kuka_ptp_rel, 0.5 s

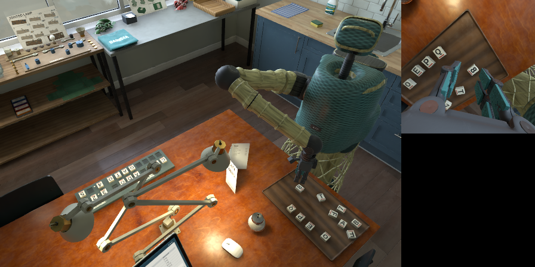R joints 116 19 69 129 -77 -66 -11, 465 78 152, 0 -1 -100, -91 -41 0, 43. Torso joints 573. Base. Camera 1390 314 1301, -50 -50 -71, -68 73 -3

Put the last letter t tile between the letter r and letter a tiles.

PTP_REL {A1 -5.76, A2 -13.74, A3 0.09, A4 -4.16, A5 -6.02, A6 2.60, A7 -6.48}
SET_torso({t1 1.0})
